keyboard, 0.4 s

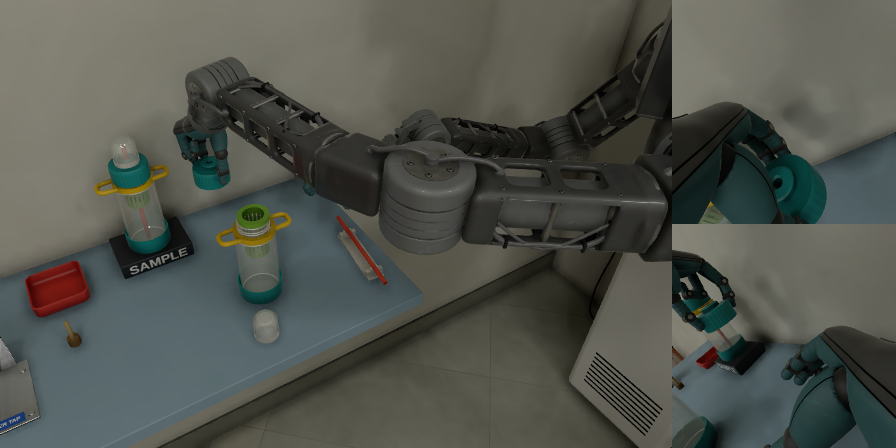R -15 652 858, -50 46 -73, -82 0 57, 78, tips 15 3 126, 21 94 126, 4 97 125, -12 99 122. L -221 568 823, 1 100 -1, 66 -1 -75, 55, tips 15 -11 124, 24 -81 125, 7 -82 125, -10 -43 57. Base. Camera 727, 0 65 76, 100 0 0

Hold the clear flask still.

R> a41 r10 s50 k2 q4 j2 z9 thumb 0 -6 -1 index 0 3 -1 middle 0 2 0 L> d29 r38 s45 e15 x14
